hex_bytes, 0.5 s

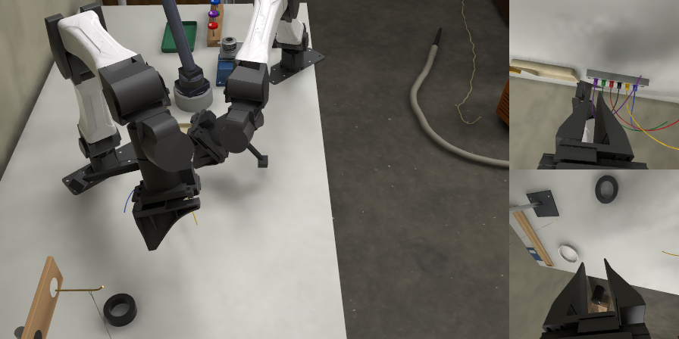R -179 701 532, 17 93 -34, -8 36 93, 34. L -142 850 851, -81 59 8, -10 -1 -99, 13. Camera 1701, -1 72 70, 100 2 0

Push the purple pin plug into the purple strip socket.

8037FC8008008008008D57697BE5E0727A01883D23
